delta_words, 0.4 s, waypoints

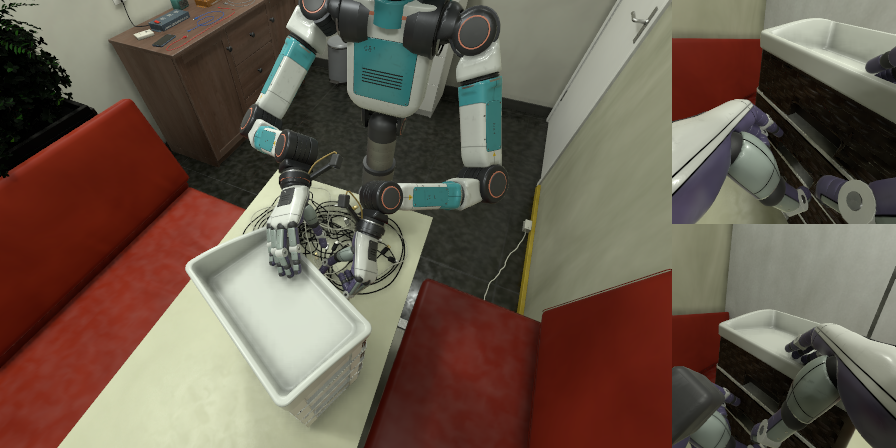R -63 517 313, 30 76 -57, -40 -44 -80, 93, tips 15 -10 122, 21 103 119, 4 105 123, -13 106 119, -28 102 98. L -24 612 291, -71 64 -28, -36 0 93, 47, tips 15 -3 122, 15 -92 122, 7 -37 87, -8 -32 78, -18 -32 70. Camera 826, -2 80 60, 100 2 0

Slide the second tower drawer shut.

R left 1 down 4 tipaway 1 tipright 1t500500500m500500500r498489504 L left 1 near 2 close 1t500500500i500500500m500500500r500501499l500500500
